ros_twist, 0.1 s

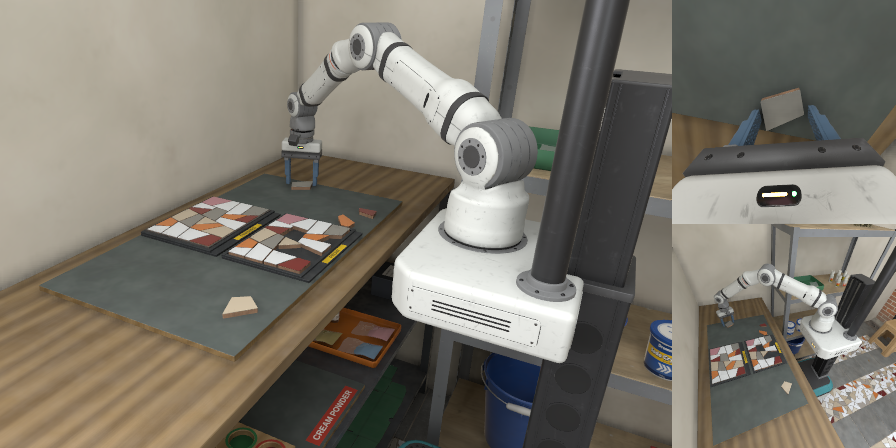R 662 -350 31, 0 0 -100, 94 34 0, 68. Base. Camera -115 985 573, 41 -82 -40, -89 -46 4

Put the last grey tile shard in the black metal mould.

twist: {linear: {x: 0.000, y: 0.000, z: 0.000}, angular: {x: 0.00, y: 0.00, z: 0.00}}
gripper: {position: 0.054}
cmd_vel: {linear: {x: 0.000, y: 0.000}, angular: {z: 0.00}}
